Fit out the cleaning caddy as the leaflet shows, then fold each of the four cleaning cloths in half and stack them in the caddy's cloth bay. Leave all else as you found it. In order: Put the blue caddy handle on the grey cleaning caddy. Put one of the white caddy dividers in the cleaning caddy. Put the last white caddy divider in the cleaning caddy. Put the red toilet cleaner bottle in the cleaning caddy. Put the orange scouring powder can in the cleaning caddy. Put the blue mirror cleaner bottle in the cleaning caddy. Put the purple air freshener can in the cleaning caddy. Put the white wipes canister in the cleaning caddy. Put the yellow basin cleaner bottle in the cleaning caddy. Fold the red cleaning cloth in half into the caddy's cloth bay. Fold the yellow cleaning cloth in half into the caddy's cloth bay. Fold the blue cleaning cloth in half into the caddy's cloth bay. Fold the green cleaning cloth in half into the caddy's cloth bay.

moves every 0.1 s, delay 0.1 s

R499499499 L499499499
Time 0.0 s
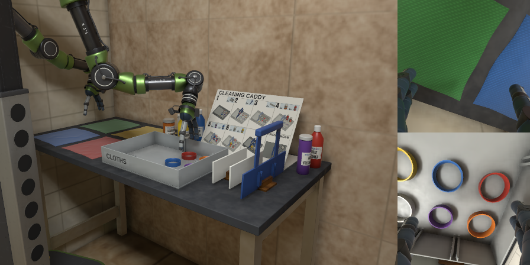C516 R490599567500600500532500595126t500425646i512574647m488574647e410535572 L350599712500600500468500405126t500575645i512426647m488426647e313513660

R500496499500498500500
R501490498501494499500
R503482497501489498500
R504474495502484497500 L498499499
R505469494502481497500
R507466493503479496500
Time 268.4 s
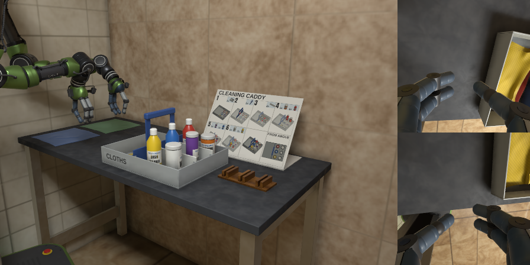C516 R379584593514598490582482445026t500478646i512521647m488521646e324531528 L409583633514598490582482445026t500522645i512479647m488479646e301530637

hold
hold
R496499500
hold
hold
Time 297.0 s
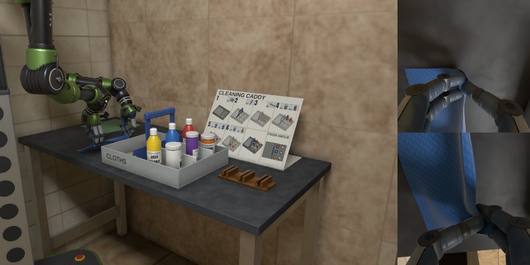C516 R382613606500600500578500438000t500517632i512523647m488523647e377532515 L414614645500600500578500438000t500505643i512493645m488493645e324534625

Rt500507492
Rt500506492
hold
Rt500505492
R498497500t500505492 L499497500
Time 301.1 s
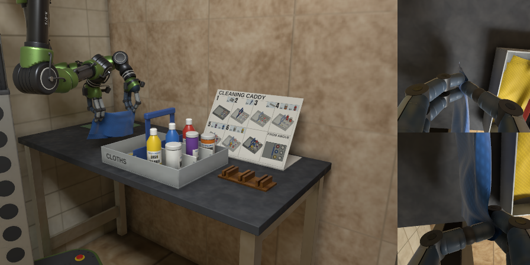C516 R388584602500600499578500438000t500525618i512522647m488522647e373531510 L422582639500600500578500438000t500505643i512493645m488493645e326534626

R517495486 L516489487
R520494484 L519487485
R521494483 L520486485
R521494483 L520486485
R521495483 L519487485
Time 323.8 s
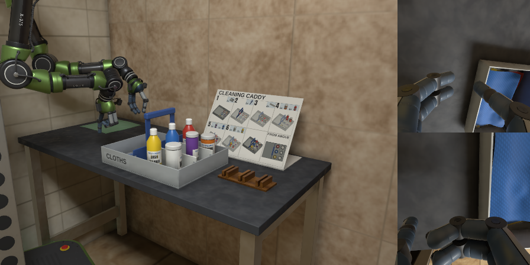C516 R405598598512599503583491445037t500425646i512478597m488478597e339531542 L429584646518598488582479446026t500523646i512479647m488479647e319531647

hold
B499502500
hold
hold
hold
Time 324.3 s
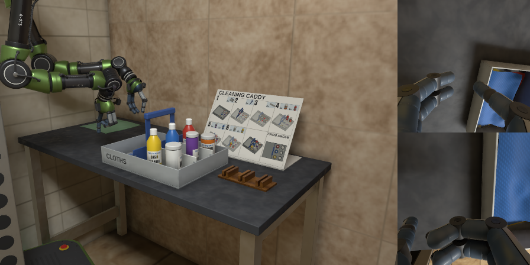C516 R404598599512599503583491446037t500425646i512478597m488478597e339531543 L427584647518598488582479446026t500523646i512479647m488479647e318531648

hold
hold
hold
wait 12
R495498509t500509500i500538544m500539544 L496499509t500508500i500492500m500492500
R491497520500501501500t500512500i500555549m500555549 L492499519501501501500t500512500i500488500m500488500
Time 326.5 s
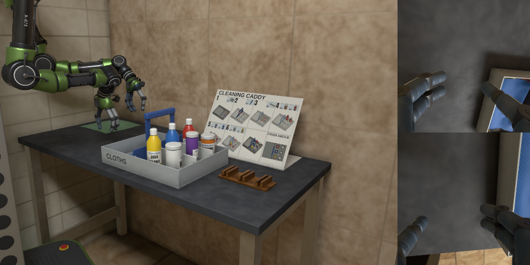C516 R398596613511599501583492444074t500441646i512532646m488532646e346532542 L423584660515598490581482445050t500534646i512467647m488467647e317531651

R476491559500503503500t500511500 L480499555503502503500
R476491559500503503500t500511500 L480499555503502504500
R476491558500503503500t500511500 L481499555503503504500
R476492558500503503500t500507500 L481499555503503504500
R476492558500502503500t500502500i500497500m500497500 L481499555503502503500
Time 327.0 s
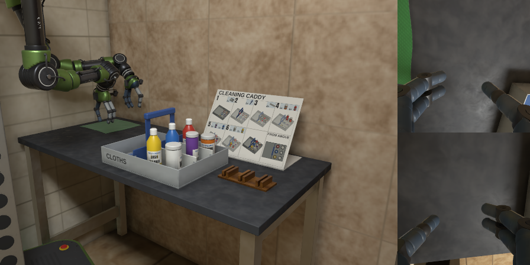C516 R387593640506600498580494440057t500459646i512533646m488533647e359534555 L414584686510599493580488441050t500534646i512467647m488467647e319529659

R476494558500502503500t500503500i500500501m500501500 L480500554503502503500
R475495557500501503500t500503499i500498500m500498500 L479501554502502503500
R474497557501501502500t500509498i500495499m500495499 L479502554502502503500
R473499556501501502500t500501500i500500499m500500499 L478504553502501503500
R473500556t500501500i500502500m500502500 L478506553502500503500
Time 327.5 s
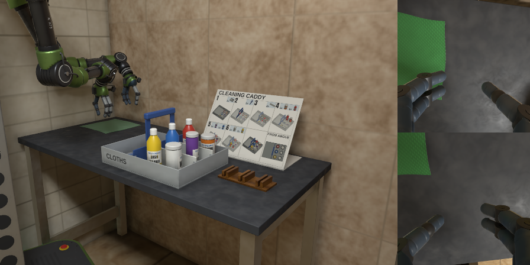C516 R377591664503600498579496439047t500466645i512530646m488530646e364532574 L406585709506600495578492438050t500534646i512467647m488467647e322526668

R473501556502500501500t500499501 L478507552503500503500
R473501556502500501500 L478507552
R473501556 L478507552503500502500
R473501555502500501500 L477507552502500502500
R473501554502500501500 L477508550502500503500
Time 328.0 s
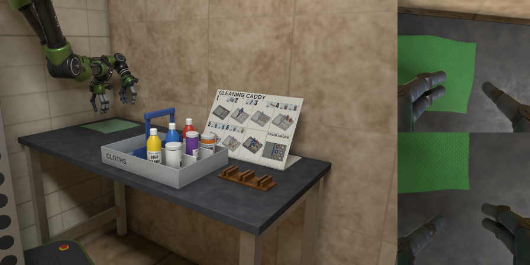C516 R366592688501600498579498438050t500466645i512533646m488533646e365525595 L396588731503600498578497438050t500534646i512467647m488467647e324521680

R475502548 L479510544
R478504540501500501500 L481512535
R482505529 L484512525
R486505520 L487511516
R492503511 L492506508
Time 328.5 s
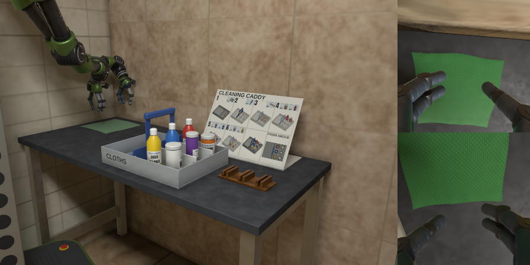C516 R356594706500600499579499438050t500466646i512533646m488533646e363514613 L388593748500600499578499438050t500534646i512467647m488467647e326515691

R496501504
hold
hold
hold
hold
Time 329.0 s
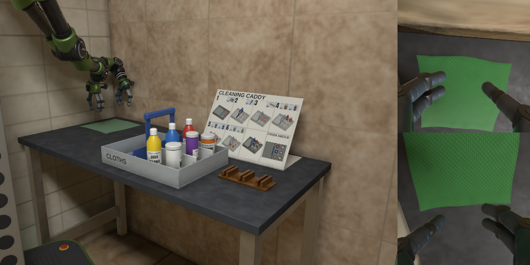C516 R355595708500600500579500438050t500466646i512533646m488533646e363512615 L387595749500600499578499438050t500534646i512467647m488467647e326514691

L500499499501500500500
R500499498 L500498498
hold
hold
hold
hold
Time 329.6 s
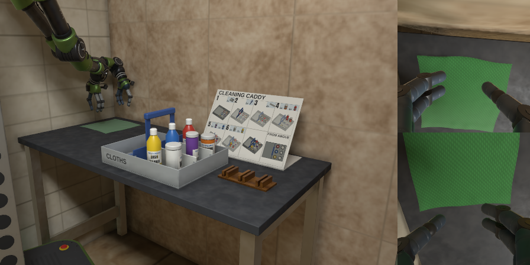C516 R355595708500600500579500438050t500466646i512533646m488533646e363513615 L387595749500600500578500438050t500534646i512467647m488467647e326515691

R500501498 L500501498
R500507498e501507501 L500507499e502505503
R500516498e501516501 L500516499e502515503
R500525498e501524502 L499525498e502523503
R500531499e501524504 L499531498e503524504
R500531499e501523505 L499531498e503524504
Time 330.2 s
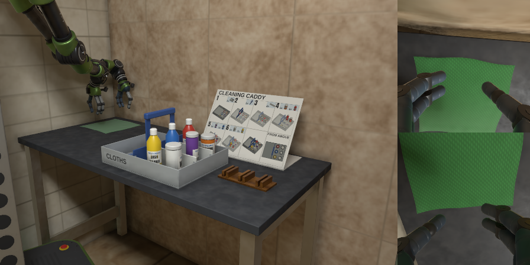C516 R355599708500600500579500438050t500466646i512533646m488533646e363517615 L387599749500600500578500438050t500534646i512467647m488467647e326519691

R500529499e501524503 L500528499e502523504
R500526498e501526502 L500525499e502525503
R500524498e501527500 L500523498e501526502
R500519498e500528498 L499518498e500526500
L499510498
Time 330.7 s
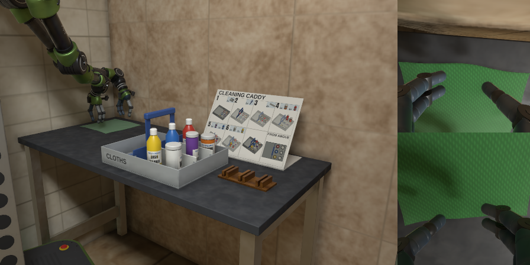C516 R355613708500600500579500438050t500466646i512533646m488533646e363530615 L387613749500600500578500438050t500534646i512467647m488467647e326532691

hold
hold
R499499498
hold
hold
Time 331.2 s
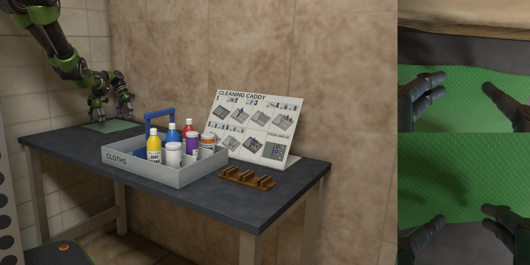C516 R355615708500600500579500438050t500466646i512533646m488533646e363532615 L387615749500600500578500438050t500534646i512467647m488467647e326535691

hold
R500501499 L500501498
R500503499 L500503498
R500505499 L500506497
R500507498500500499500 L500507497500499501500
R500508498 L500508496
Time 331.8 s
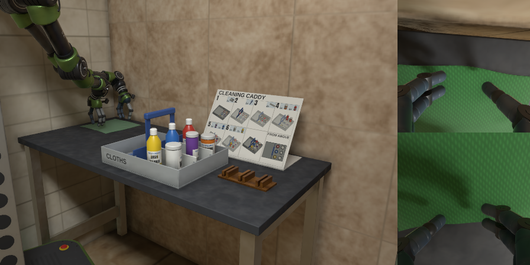C516 R355616708500600500579500438050t500466646i512533646m488533646e363532616 L387616749500600500578500438050t500534646i512467647m488467647e326534691

R500509498 L500508496501500501500
R500508499 L500508496
R499506499 L500506497
R499502499500500499500
hold
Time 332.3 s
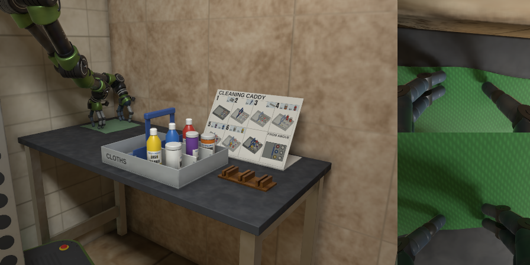C516 R355619708501600500579499438050t500466646i512533646m488533646e363530618 L387619748499600501579501438050t500534646i512467647m488467647e327534691

L499499498
hold
hold
R500499498
hold
hold
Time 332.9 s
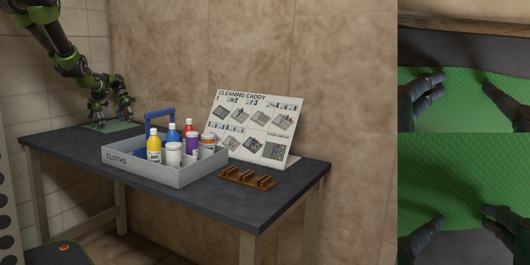C516 R355620708502600499579498438050t500466646i512533646m488533646e363530618 L387620748499600501579501438050t500534646i512467647m488467647e327534691

R500500498 L500500499
R500502498 L500502499
R500503498 L500503499
R500503498 L499503498
R500503498 L499504498
hold
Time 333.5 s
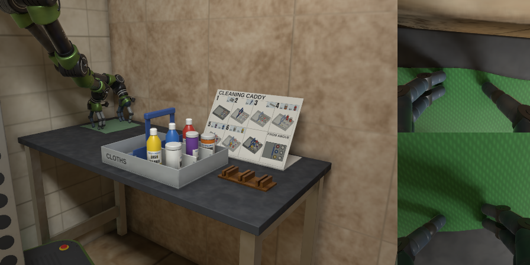C516 R355620708502600500579498438050t500466645i512533646m488533646e363529618 L387620748499600501579501438050t500534646i512467647m488467647e327533692

R500502498499500500500 L499503498
L499502498500500501500
hold
hold
Lm500501500
hold
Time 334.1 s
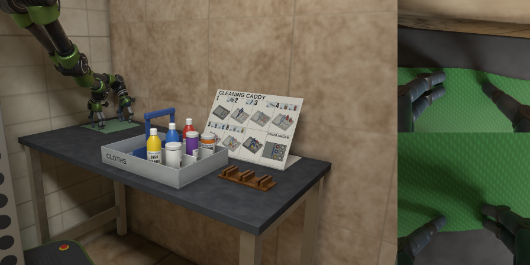C516 R355620708501600499579499438050t500466645i512533646m488533646e363529619 L387620748499600501579501438050t500534646i512467647m488467647e327533692

hold
Rt500508500i500492500m500492500 Lt500491500i500508500m500508500
Rt500512500i500488500m500488500 Lt500488500i500512500m500512500
Ri500488500m500488500 Lt500488500m500512500
Rt500498500i500489500m500488500 Lt500487500i500513500m500512500
Rt500504499i500498500m500498500 Lt500496499i500504499m500502499
Rt500510497i500495498m500495498 Lt500491497i500509498m500506498
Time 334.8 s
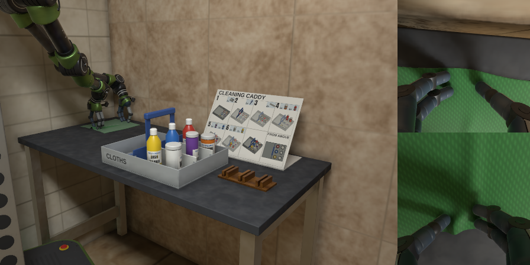C516 R355620709501600499579499438031t500471645i512519647m488520647e363528619 L387620748499600501579502439029t500523646i512473648m488480647e327533692

Rt500516496i500493497m500493497 Lt500487495i500515496m500509497
Rt500516496 Lt500486495m500510497
Ri500494498m500494498 Lt500491497
R500501498t500506499i500495499m500494499 Lt500495499i500509498m500505499
Rt500504499i500496499m500494499 Lt500497500i500507499
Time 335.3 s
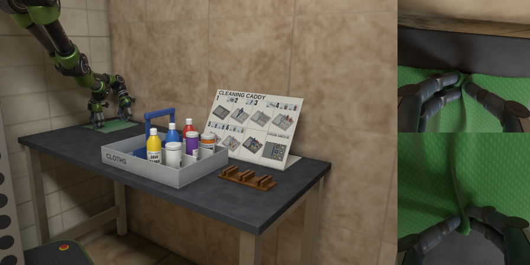C516 R355621708502600499579498438008t500488641i512512643m488514644e363529619 L387621748498600501579502438004t500509641i512484645m488490643e327533692

Rt500503500i500496500 L499501498i500507499m500503500
R499501499t500503500i500497500m500494500 Lt500498500
Rt500503500i500497500 L500502498t500500501i500503500m500501501
R499502499m500494500 L500502498t500502501i500501500m500499501
Rt500500501i500498500m500495499 Lt500503502i500500501m500498501
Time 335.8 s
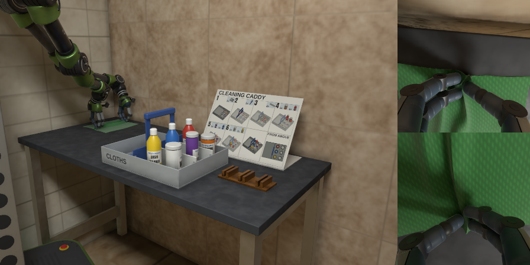C516 R355621708502600499579498438002t500492641i512508644m488513644e363528620 L387621748499600501579502438001t500508642i512488644m488492644e328533692

R499502499t500498502i500500501m500497500 Lt500504502i500499501m500498501
Rt500496502i500502501m500498500 Lt500504502m500497501
R499501499t500496502i500502501m500499501 Lt500504502i500498502m500497502
Rt500495502i500502501 Lm500497502
Rt500495502i500502501m500499501 Lt500504502m500497502
Ri500502501m500500501
Rt500496502i500502501
Rt500496502
R500499499i500502501
R500498498
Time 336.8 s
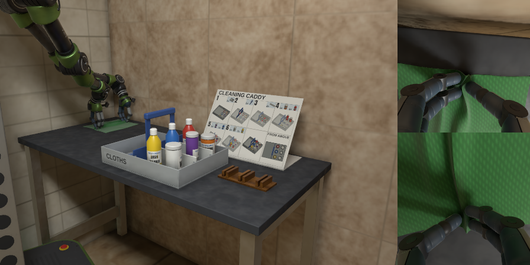C516 R355621708502600499579498438006t500488644i512510646m488513646e363528620 L387621748499600501579502438004t500511644i512488645m488490645e328533693

R501497497501500501500
hold
hold
hold
Rt500498500i500504500m500503500
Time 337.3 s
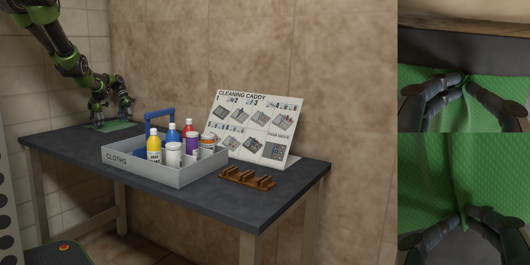C516 R355620708501600499579499438010t500485645i512512646m488513646e363530618 L387621748499600501579502438004t500511644i512488645m488491645e328533692

hold
hold
hold
hold
L500499499
hold
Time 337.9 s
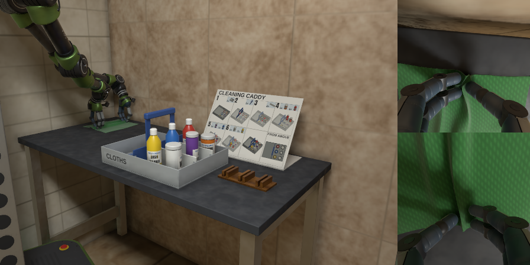C516 R355620708501600499579499438016t500483645i512516646m488516646e363530618 L387621748499600501579502438004t500511644i512488645m488490645e328533692

hold
hold
hold
Rt500493500i500507500m500507500
Rt500491500i500509500m500509500
hold
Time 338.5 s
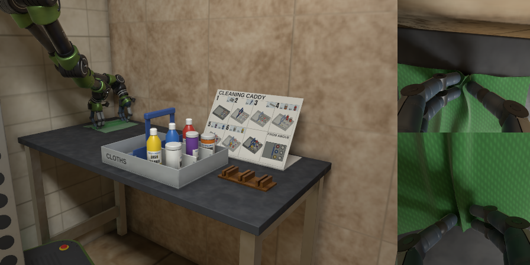C516 R355620708501600499579499438021t500480645i512518646m488519646e363530618 L387621748499600501579502438007t500512644i512487646m488489646e328533692

hold
Rt500498500
Ri500501500
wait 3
R500501498
R500502498
R500504499
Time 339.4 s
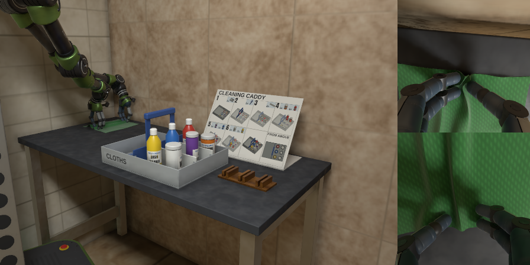C516 R355620708501600500579499438033t500474645i512525646m488525646e363530618 L387621748499600501579502438007t500512644i512487646m488489646e327533692

R500504498
Rt500499501
Rt500498501
R501502498
Rm500500501
hold
Rt500497502
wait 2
Rt500496501
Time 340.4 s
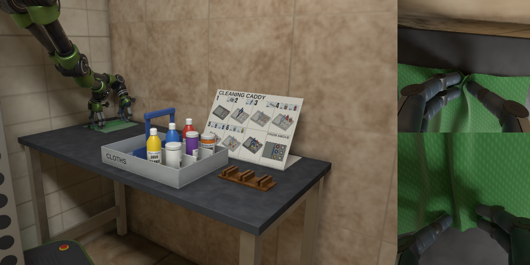C516 R355620708500600500579500438033t500475646i512525646m488525647e363529619 L387621748499600501579502438008t500513645i512487646m488489646e328533693

Rt500500501i500499500m500498500
Rt500505500i500496500m500494500 L499501499
R500502498 L499502499
Rt500506500i500496501m500494500
Rt500501499i500496500m500494499
Ri500495500m500494499 L500503498
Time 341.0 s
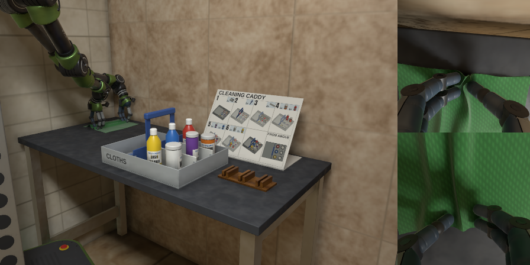C516 R355620708500600500579500438026t500478646i512521647m488520647e363529619 L387621748499600501579502438008t500513645i512487646m488489646e328533693

Rt500504499i500498499m500498499
R501503497t500509498i500496499m500495499
Rt500514496i500493497m500492497 L499502499
Rt500514495i500492497m500491497
Rt500511496m500491497
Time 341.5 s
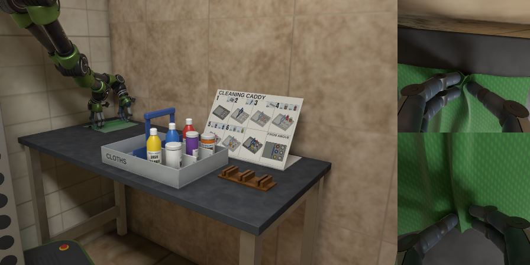C516 R356621708501600499579499438009t500488642i512513644m488516645e363529619 L387621748499600501579502438008t500513644i512487646m488489646e328533693

Ri500496499m500492498
R499501499t500503500
R499501500t500501501
R499502500t500499502i500500501m500497501
Rt500497502i500501501m500498501
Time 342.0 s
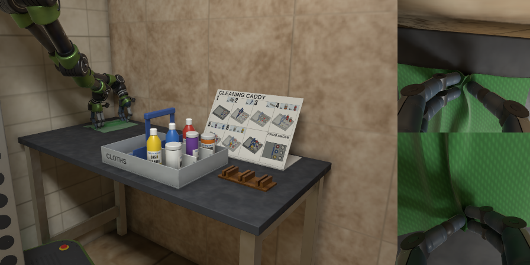C516 R356621708501600499579499438000t500494641i512510644m488512644e363529619 L387621748499600501579502438008t500513644i512487646m488489646e328533693

Rt500496502i500502501m500499501
Rt500495502i500502501m500499501
Rm500500501
Rt500495502i500503501
Rm500501501
Rt500495502i500503501
hold
Rt500497502i500501501m500499501 Lt500499500i500500501m500501500
R500502498t500501500i500498500m500496500 Lt500496499i500503499m500503499
R500501498t500506498i500494499m500493498 Lt500491497i500506498m500507498
